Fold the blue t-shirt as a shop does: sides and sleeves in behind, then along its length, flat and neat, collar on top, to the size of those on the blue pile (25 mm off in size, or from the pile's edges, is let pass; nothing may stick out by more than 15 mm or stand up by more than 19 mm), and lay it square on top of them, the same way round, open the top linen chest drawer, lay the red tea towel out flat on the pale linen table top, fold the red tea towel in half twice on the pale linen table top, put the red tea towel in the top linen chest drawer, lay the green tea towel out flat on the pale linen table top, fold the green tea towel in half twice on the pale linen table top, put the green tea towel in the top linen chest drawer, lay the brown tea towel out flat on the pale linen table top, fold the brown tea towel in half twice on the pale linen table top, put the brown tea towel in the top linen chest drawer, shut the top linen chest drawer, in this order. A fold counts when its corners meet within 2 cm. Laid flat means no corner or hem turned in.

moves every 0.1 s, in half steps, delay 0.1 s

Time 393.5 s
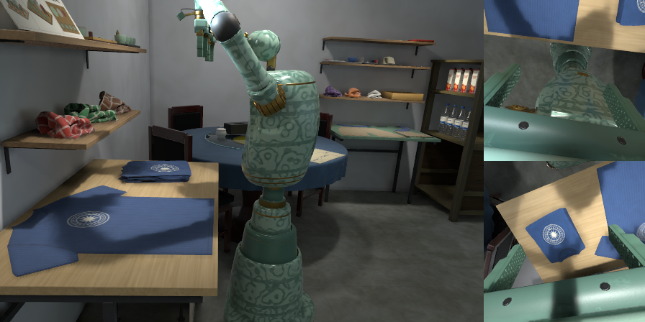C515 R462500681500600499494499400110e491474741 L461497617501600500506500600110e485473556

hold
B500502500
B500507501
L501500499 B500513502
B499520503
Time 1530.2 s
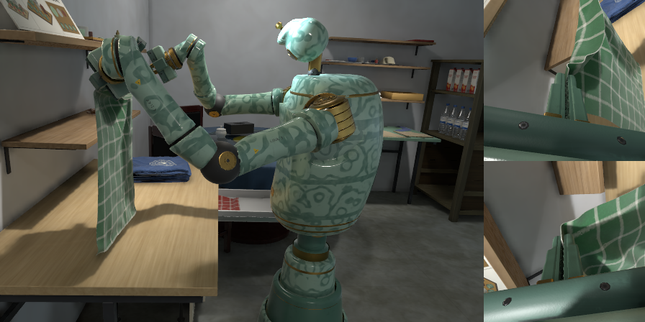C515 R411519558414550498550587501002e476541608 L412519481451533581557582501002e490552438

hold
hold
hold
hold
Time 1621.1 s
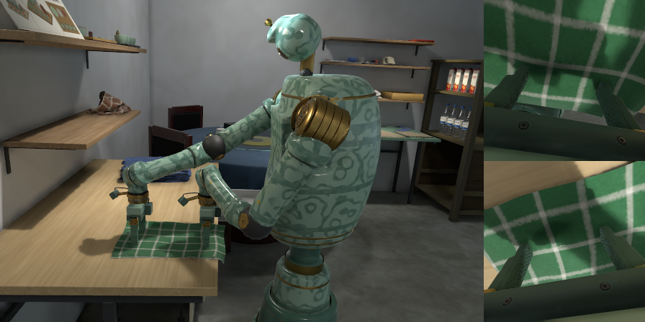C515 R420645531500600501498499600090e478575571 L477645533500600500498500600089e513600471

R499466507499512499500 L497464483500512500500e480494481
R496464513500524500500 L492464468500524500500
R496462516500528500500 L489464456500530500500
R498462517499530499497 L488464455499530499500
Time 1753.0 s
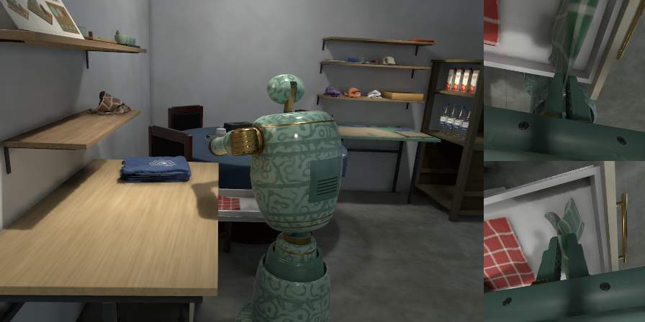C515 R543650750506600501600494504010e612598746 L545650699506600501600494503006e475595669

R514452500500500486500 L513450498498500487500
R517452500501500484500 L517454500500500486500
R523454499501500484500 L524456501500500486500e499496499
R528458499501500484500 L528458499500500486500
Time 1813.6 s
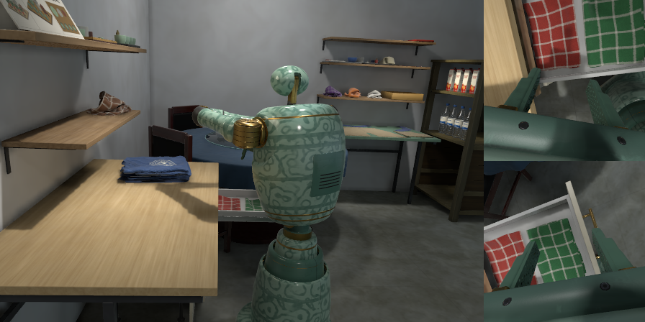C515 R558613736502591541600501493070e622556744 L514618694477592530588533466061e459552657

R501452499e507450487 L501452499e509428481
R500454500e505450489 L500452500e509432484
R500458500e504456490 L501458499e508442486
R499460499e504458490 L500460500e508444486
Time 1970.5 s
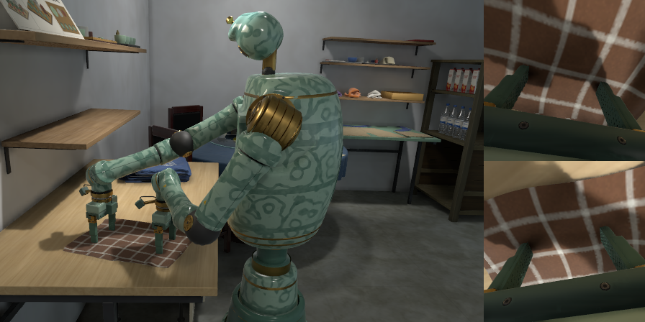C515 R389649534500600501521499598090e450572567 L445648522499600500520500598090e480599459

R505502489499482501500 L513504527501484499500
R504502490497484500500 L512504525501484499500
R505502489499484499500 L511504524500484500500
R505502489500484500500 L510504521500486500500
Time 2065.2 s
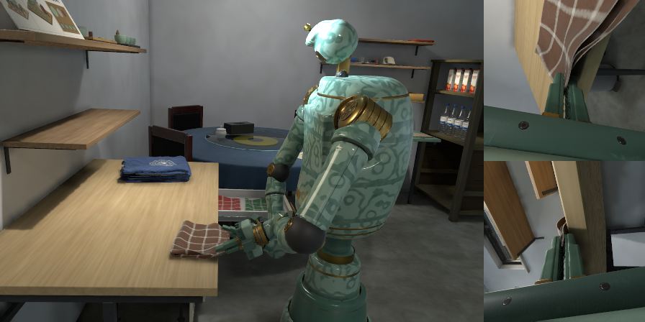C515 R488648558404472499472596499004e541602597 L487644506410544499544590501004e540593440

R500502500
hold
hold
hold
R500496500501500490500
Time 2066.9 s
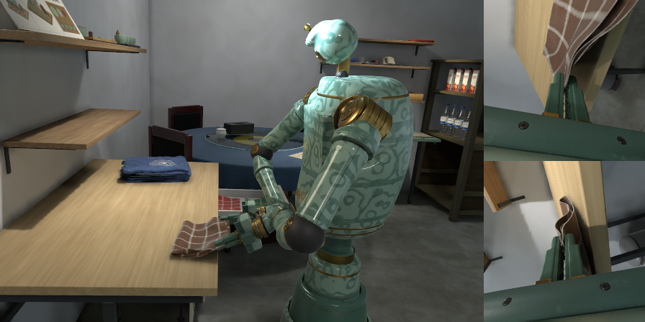C515 R486638557402521499521598500004e522585616 L486638507412548499548588501004e538591438

R483468500501498476500e465454519 L486470500501500493500e483486495
R482466499501498476500e465452516 L486466500500500492500e482484496
R482466499501500476500e471452516 L484464499498500493500e484486496
R482464499501500476500 L484464499500498494500e487486496
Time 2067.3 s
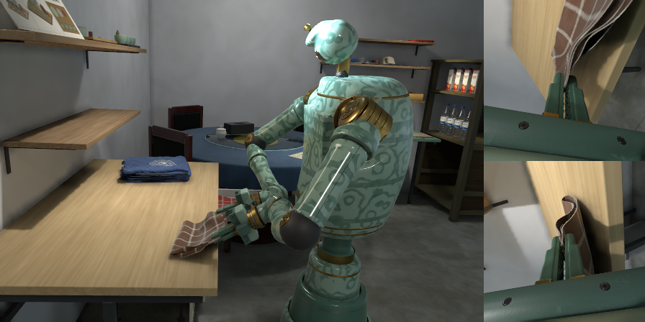C515 R482632557408538498538592501004e515576620 L483632506415553499553585501004e535588436

R483462500501500476500 L486464500501500493500e487488496
R484460499501500479500 L486462500500500489500e486486495
R484458499501500482500 L484460499500500489500
R483454500500500483500 L486456500501500487500
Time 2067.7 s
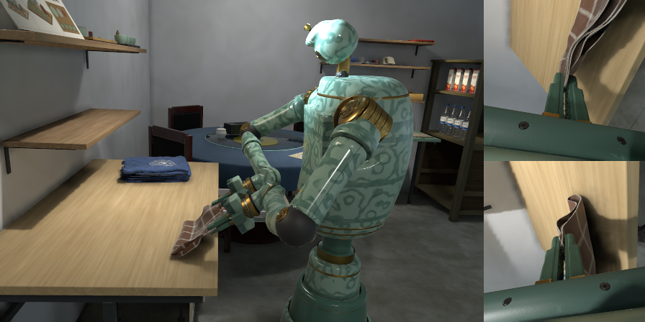C515 R478624557415553499553585501004e511566624 L480624506419558499558581501004e532585436

R483452500500500483500 L486454500500500486500
R484448499500500483500 L484450502500500486500
R484446499500500483500 L483446500501500487500
R483444500501500482500e485446510 L482444499501498487500
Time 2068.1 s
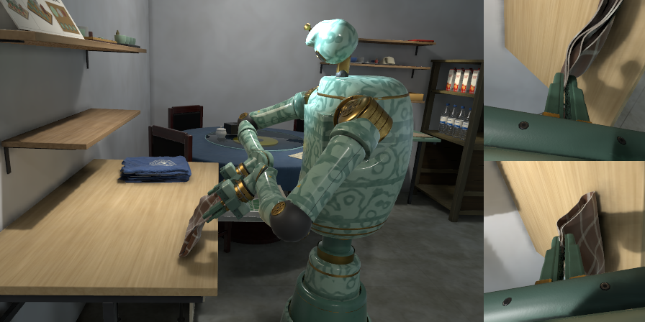C515 R475614557422563498563578501004e508557627 L476614506425566499566575501004e528582436

R484444499502500483500e485444507 L483444500500498486500e471478511
R484442499501500484500e487444507 L483438500500500486500
R484446499501500484500 L484442499500500489500
R490464499500500489500 L492464500500500492500
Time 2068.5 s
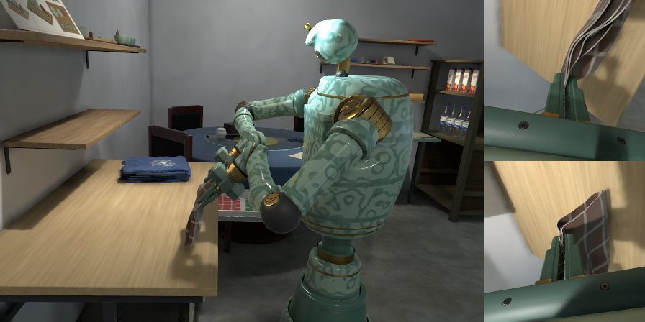C515 R471602557431572499572569501004e506545628 L472601506431573499573569501004e523577438

L497486500
L500498500500500500500
L500498500
hold
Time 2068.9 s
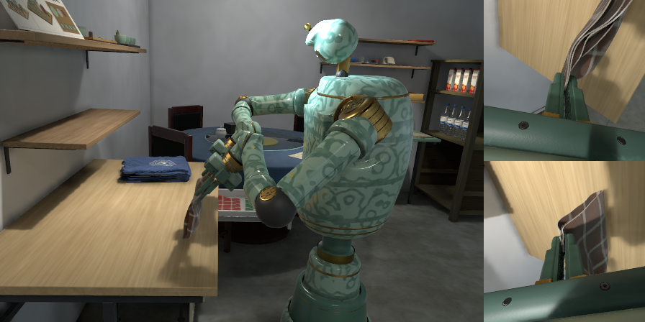C515 R470599557433574499574567501004e505544629 L472599506433574499574567501004e522576439

hold
hold
hold
B500500499
B502497495
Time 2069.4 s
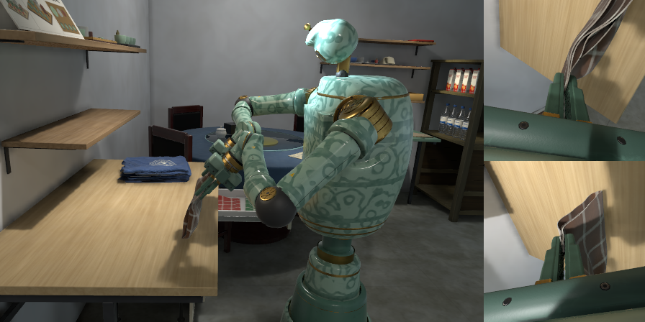C515 R470599557433574499574567501004e506544629 L472598506433574499574567501004e521576439

B505493487
B508489478
B511485470
B514481462
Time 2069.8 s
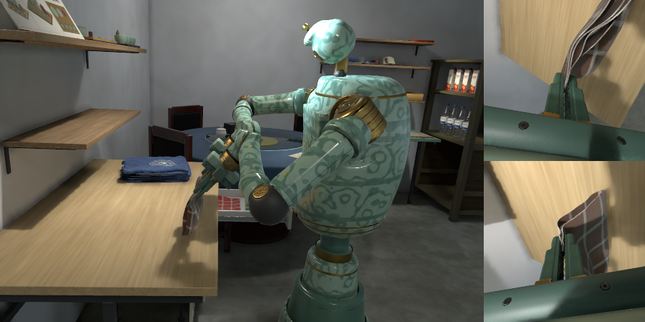C515 R469599566433574502574567498004e508544638 L468598515433574502574567498004e513576447

B517477455
B519473448
B522470441
B523468437
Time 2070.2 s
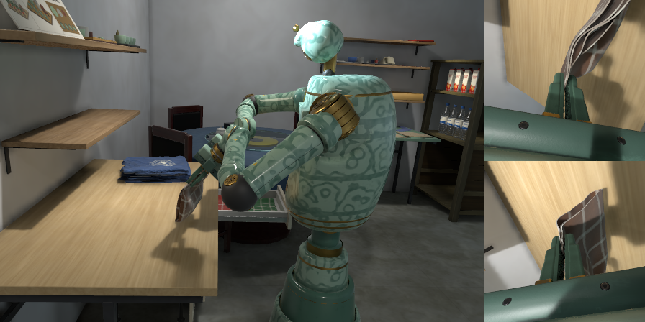C515 R467599592434574511573567487004e517544659 L459598542434574511573567487004e493576470

R501498501 B525465432
B526463429
B526462428
B527460425
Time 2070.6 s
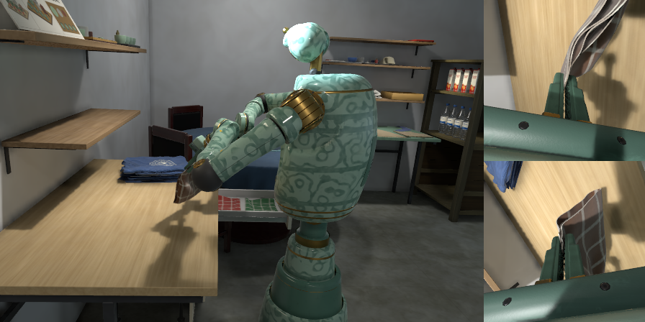C515 R471599631438574524569567473004e534544687 L453599583438574524569567473004e472576507

B527461425
B527461425
B525463428
B525464431
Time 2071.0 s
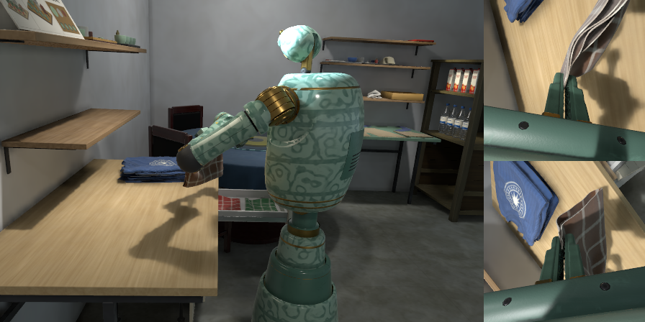C515 R485599671445575537562567458004e559544712 L457599628445574537562567458004e458576549

B524466434
B523467437
B521471443
B519474450
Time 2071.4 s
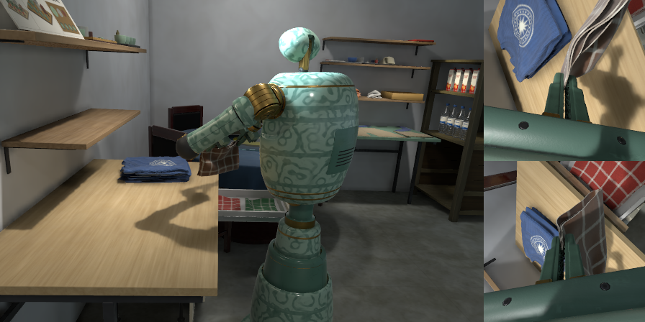C515 R504599702453575547552567447004e583544728 L468599666453574547552567447004e454576587

B516478458
B513482464
B510486472
B508490480
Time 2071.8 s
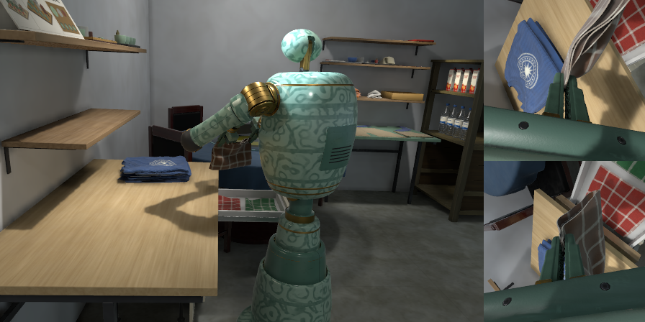C515 R518599720459575552546567441004e598544735 L479599688459574553546567441004e455576609

B504495489
hold
hold
hold
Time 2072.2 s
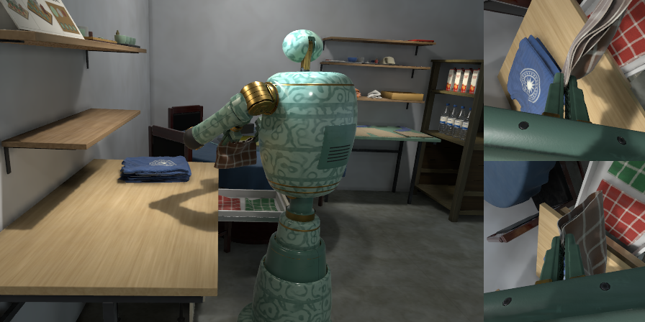C515 R522599724460574554544567440004e601544736 L481598693460574554544567440004e455576613

hold
hold
hold
hold
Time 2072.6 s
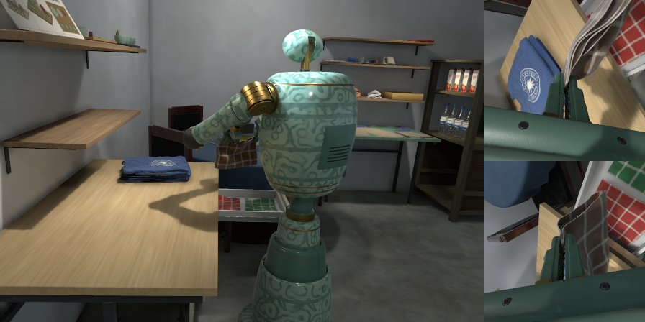C515 R522599724460574554544567440004e601544736 L481598693460574554544567440004e455576613

hold
hold
hold
hold
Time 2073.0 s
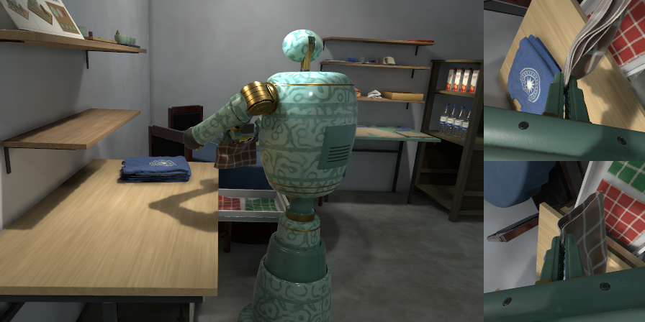C515 R522599724460574554544567440004e601544736 L481598693460574554544567440004e455576613

hold
R503500506497494497500 L508500497497494497500
R506498511496488496500 L517500497494488494500
R509498517494486494500 L525500497491486495500
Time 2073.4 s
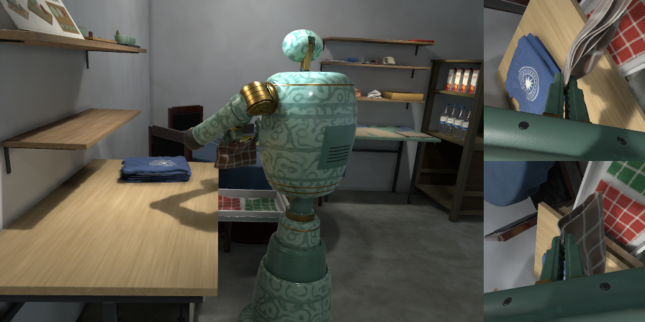C515 R522599725460576551548565441004e603543737 L483599692460576551548565441004e457577615

R510498518491484495500 L528500499491484495500
R509498520491482495500 L530500498491482492500
R509498520491482492500 L534500496491482492500e527498542
R510498521491480489500 L538498498490482490500e510472551
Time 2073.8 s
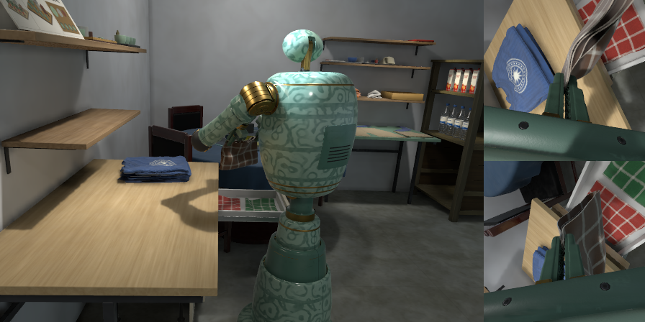C515 R524599729458581541558559444004e611540737 L489599692458581541558559444004e463579623

R512498522491478489500 L540498499490480490500e497446558
R511498524490478488500 L542498499490478488500e492430561
R511498524490478488500 L542498499490476485500e496424560
R511498524490476488500 L545498499488474483500e503426555
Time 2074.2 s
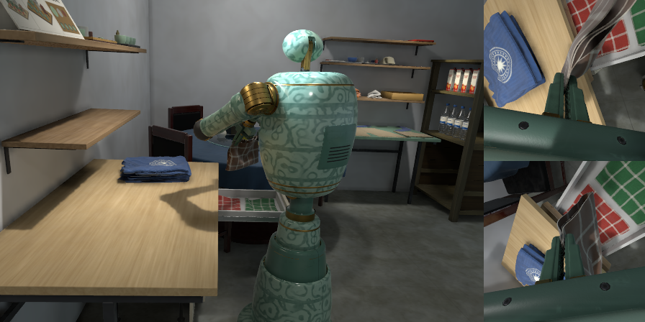C515 R527599734460587528572549450004e617537737 L498599692459587529571550450004e463566636

R511500524491474486500 L548498499490474485500e511430552
R511498524493474485500 L551498499491474483500e517440546
R509498522494474483500 L551500502492476482500e519452538
R508498521494474483500 L550498503492476482500e522462532
